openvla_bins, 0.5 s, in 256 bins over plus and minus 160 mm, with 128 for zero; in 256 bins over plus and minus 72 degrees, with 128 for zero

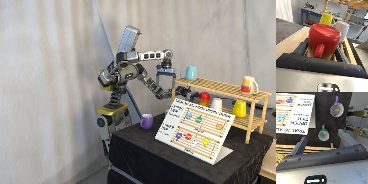R 182 -41 1809, -4 98 22, -88 -14 46, 100. L 500 58 2052, 81 33 -49, -57 22 -79, 77. Base. Camera 784, 3 -96 -29

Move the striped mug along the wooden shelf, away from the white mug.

128 128 128 128 128 128 232 134 136 125 128 128 128 126 128 128 128
